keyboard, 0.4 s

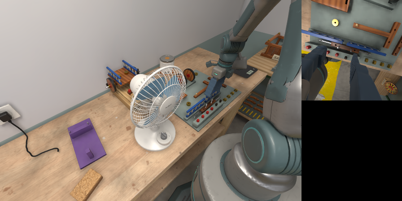R 326 527 606, 0 100 -1, 77 1 63, 66. Base. Camera 658, -3 70 71, 100 4 0

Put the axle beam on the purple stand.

> f40 w1
